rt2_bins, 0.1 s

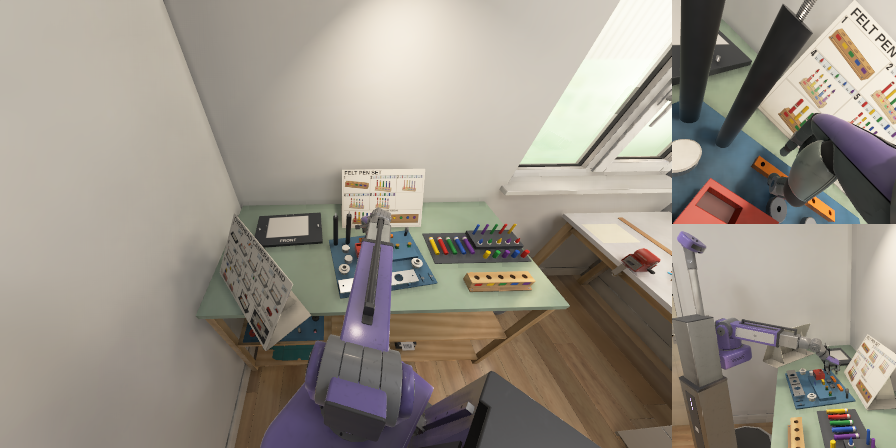R 409 -558 876, 0 1 -100, 77 -63 0, 13, tips 15 26 122, 15 70 123, 7 37 86, -9 32 78, -18 32 70. Base. Head -49 44. Camera 10 107 1667, 48 -54 -69, -75 -66 0

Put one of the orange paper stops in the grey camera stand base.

0 128 128 128 127 128 128 221 128 128 128 128 128 128 128 128 128 128 128 128 128 128 128 128 128 128 128 128
